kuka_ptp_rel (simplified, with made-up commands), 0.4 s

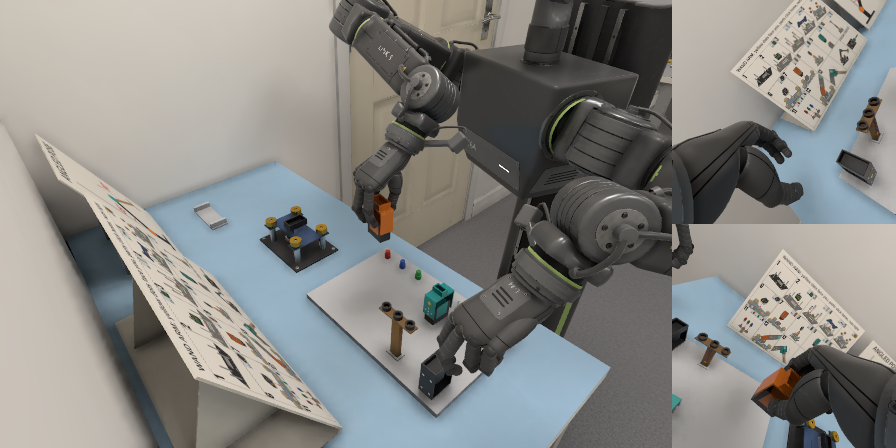R joints 119 0 -100 104 79 -74 96, 422 141 179, 0 0 -100, 98 22 0, 15, tips 13 25 104, 20 53 106, 5 53 105, -8 36 47, -18 35 43. L joints 110 100 -96 125 79 -70 27, 415 411 157, 0 0 -100, -100 0 0, 32, tips 13 -17 105, 20 -62 105, 5 -62 105, -9 -34 56, -18 -33 50. Torso joints 567. Base. Camera 634 656 557, -21 -79 -57, -96 29 -4

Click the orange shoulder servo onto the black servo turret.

R: PTP_REL {A1 10.09, A2 0.36, A3 -11.15, A4 0.32, A5 9.52, A6 3.91, A7 10.44}
R: GRIP(0.5)
L: PTP_REL {A1 -0.08, A2 0.00, A3 -0.11, A4 -0.02, A5 -0.09, A6 0.15, A7 0.01}
L: GRIP(32.3)
